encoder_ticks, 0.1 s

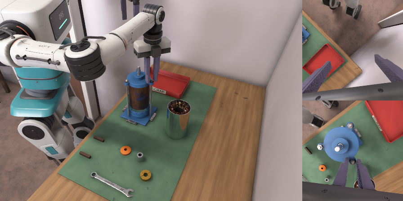R joints 97 29 -87 87 -84 96 -53, 502 -129 224, 0 0 -100, 93 37 0, 22. L joints 135 57 -116 112 -64 93 -100, 392 274 302, 0 0 -100, -50 87 0, 128. Torso joints 386. Base. Camera 484 -860 737, 2 76 -65, 100 -1 2
3156,2374,1053,3035,1092,3145,1443,22,3582,2696,726,3319,1321,3112,907,128,386,0,0,2048

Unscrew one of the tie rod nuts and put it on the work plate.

3172,2373,1031,3032,1107,3133,1739,22,3583,2695,726,3317,1322,3113,907,128,385,0,0,2048
